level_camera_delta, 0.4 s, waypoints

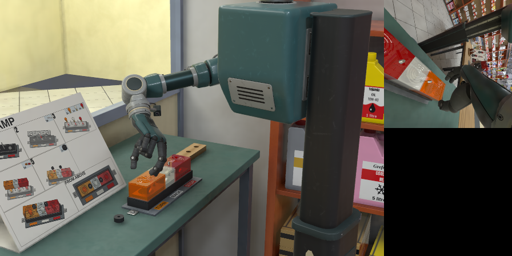R -126 529 1314, -29 87 -39, 80 0 -60, 55, tips 15 11 124, 24 81 126, 6 82 126, -10 40 66, -22 39 59. Base. Camera 636, 0 30 95, 100 0 0

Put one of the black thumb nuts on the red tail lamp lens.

R447516412536520466490t500506500i499495500m500494499r500500499l501500500 B500500500
